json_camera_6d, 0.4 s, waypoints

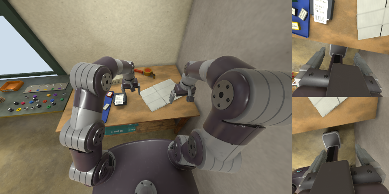R 200 19 593, 0 60 80, 99 -10 8, 94. L -101 -28 715, 0 60 80, 99 -10 8, 94. Base. Camera 852, 0 -60 -80
{"right": {"position": [0.200, 0.019, 0.593], "rotation": [-0.131, -0.792, 0.597, 0.991, -0.104, 0.079], "gripper": 0.094}, "left": {"position": [-0.101, -0.028, 0.715], "rotation": [-0.131, -0.792, 0.597, 0.991, -0.104, 0.079], "gripper": 0.094}, "base": [0.000, 0.000, 0.000]}

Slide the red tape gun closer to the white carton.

{"right": {"position": [0.199, 0.019, 0.591], "rotation": [-0.131, -0.792, 0.596, 0.991, -0.105, 0.079], "gripper": 0.094}, "left": {"position": [-0.101, -0.028, 0.714], "rotation": [-0.131, -0.792, 0.596, 0.991, -0.104, 0.079], "gripper": 0.094}, "base": [0.005, -0.007, 0.042]}
